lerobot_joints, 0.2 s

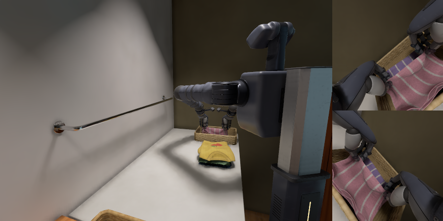R joints 88 23 -113 97 44 -67 103, 585 -62 96, 3 5 -100, 98 -18 2, 0, tips 16 43 122, 21 59 126, 4 57 124, -13 52 122, -27 54 109. L joints 89 24 -114 70 93 -29 11, 661 68 95, -3 -5 -100, -79 62 0, 0, tips 17 -44 122, 20 -57 126, 4 -57 125, -12 -51 122, -27 -53 109. Torso joints 707. Base. Camera -630 594 492, 97 -15 -18, -16 -99 -3
{"right_j1.pos": 88.3, "right_j2.pos": 23.3, "right_j3.pos": -112.6, "right_j4.pos": 96.8, "right_j5.pos": 43.9, "right_j6.pos": -66.7, "right_j7.pos": 102.8, "right_grip.pos": 0, "right_thumb_x.pos": 16.0, "right_thumb_y.pos": 43.2, "right_thumb_z.pos": 122.5, "right_index_x.pos": 20.8, "right_index_y.pos": 58.8, "right_index_z.pos": 125.7, "right_middle_x.pos": 3.8, "right_middle_y.pos": 56.9, "right_middle_z.pos": 124.4, "right_ring_x.pos": -12.7, "right_ring_y.pos": 52.3, "right_ring_z.pos": 121.9, "right_little_x.pos": -27.3, "right_little_y.pos": 54.4, "right_little_z.pos": 109.4, "left_j1.pos": 88.7, "left_j2.pos": 23.8, "left_j3.pos": -114.4, "left_j4.pos": 70.5, "left_j5.pos": 93.4, "left_j6.pos": -28.9, "left_j7.pos": 11.4, "left_grip.pos": 0, "left_thumb_x.pos": 16.8, "left_thumb_y.pos": -43.8, "left_thumb_z.pos": 122.2, "left_index_x.pos": 20.5, "left_index_y.pos": -57.5, "left_index_z.pos": 125.8, "left_middle_x.pos": 3.9, "left_middle_y.pos": -56.8, "left_middle_z.pos": 125.4, "left_ring_x.pos": -12.3, "left_ring_y.pos": -50.9, "left_ring_z.pos": 122.0, "left_little_x.pos": -27.4, "left_little_y.pos": -52.8, "left_little_z.pos": 109.3, "t1.pos": 706.6, "forward.pos": 0.0, "left.pos": 0.0, "turn_left.pos": 0.0}

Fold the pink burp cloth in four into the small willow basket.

{"right_j1.pos": 87.7, "right_j2.pos": 23.2, "right_j3.pos": -113.9, "right_j4.pos": 93.3, "right_j5.pos": 43.6, "right_j6.pos": -63.4, "right_j7.pos": 101.6, "right_grip.pos": 0, "right_thumb_x.pos": 17.6, "right_thumb_y.pos": 56.1, "right_thumb_z.pos": 117.1, "right_index_x.pos": 20.1, "right_index_y.pos": 46.4, "right_index_z.pos": 121.3, "right_middle_x.pos": 4.1, "right_middle_y.pos": 52.7, "right_middle_z.pos": 122.5, "right_ring_x.pos": -12.7, "right_ring_y.pos": 53.1, "right_ring_z.pos": 121.9, "right_little_x.pos": -27.4, "right_little_y.pos": 55.2, "right_little_z.pos": 109.4, "left_j1.pos": 85.9, "left_j2.pos": 20.6, "left_j3.pos": -112.4, "left_j4.pos": 64.1, "left_j5.pos": 95.9, "left_j6.pos": -29.3, "left_j7.pos": 6.7, "left_grip.pos": 0, "left_thumb_x.pos": 17.6, "left_thumb_y.pos": -56.9, "left_thumb_z.pos": 116.8, "left_index_x.pos": 19.9, "left_index_y.pos": -45.6, "left_index_z.pos": 121.5, "left_middle_x.pos": 4.1, "left_middle_y.pos": -50.9, "left_middle_z.pos": 122.4, "left_ring_x.pos": -12.3, "left_ring_y.pos": -51.7, "left_ring_z.pos": 122.0, "left_little_x.pos": -27.4, "left_little_y.pos": -52.7, "left_little_z.pos": 109.3, "t1.pos": 707.0, "forward.pos": 0.0, "left.pos": 0.0, "turn_left.pos": 0.0}
